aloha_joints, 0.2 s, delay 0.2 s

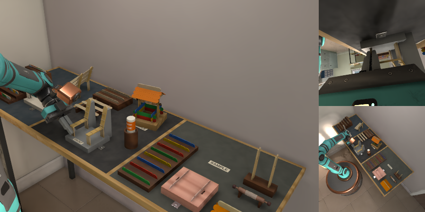R joints -45 -10 132 -39 94 137, 391 128 40, 11 -78 -62, 99 13 0, 3. Camera -119 -835 735, 63 61 -48, 71 -70 4
[-0.777, -0.179, 2.309, -0.681, 1.636, 2.397, 0.03]

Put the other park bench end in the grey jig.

[-0.777, -0.179, 2.309, -0.680, 1.637, 2.397, 0.18]
